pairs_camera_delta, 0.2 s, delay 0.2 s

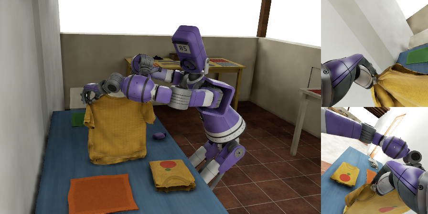R -75 -39 1490, -5 99 12, -1 12 -99, 0, tips 16 45 122, 19 57 126, 4 53 125, -13 50 122. L -348 -25 1413, -41 76 51, 74 60 -31, 0, tips 16 -45 121, 21 -60 125, 4 -57 125, -12 -53 122. Base. Camera 1560, 5 -94 -32

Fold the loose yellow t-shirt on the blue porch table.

R: position x=+11 y=-29 z=-60 rotation rx=-6.9 ry=+0.5 rz=+0.4 thumb thumb_x=+2 thumb_y=+21 thumb_z=-10 index index_x=+0 index_y=-18 index_z=-7 middle middle_x=+1 middle_y=-7 middle_z=-3 ring ring_x=+0 ring_y=+0 ring_z=+0 | L: position x=+11 y=-31 z=-60 rotation rx=+3.0 ry=-3.9 rz=+3.5 thumb thumb_x=+3 thumb_y=-19 thumb_z=-9 index index_x=-1 index_y=+17 index_z=-7 middle middle_x=+0 middle_y=+7 middle_z=-3 ring ring_x=+0 ring_y=+0 ring_z=+0
